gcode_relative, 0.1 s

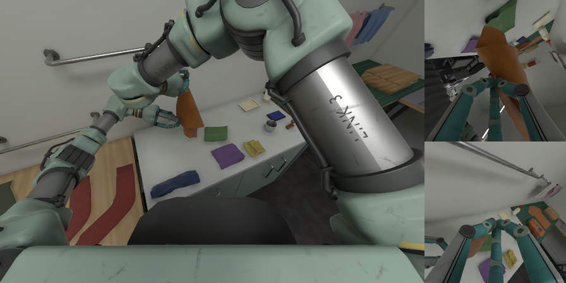R 595 102 831, 87 -31 -38, -33 -94 0, 0, tips 0 -8 148, 6 4 148, -4 5 148. L 589 166 624, 2 -92 -40, 100 2 0, 0, tips 0 6 148, 7 -5 149, -7 -5 148. Base. Head 0 52. Camera 103 3 1093, 62 0 -79, 0 -100 0

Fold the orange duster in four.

T1 G91 G1 X-1.8 Y-2.0 Z-0.6 A0.7 B1.0 C-0.8 S19.4
T2 G91 G1 X-3.9 Y3.3 Z3.0 A1.2 B0.0 C0.4 S20.7
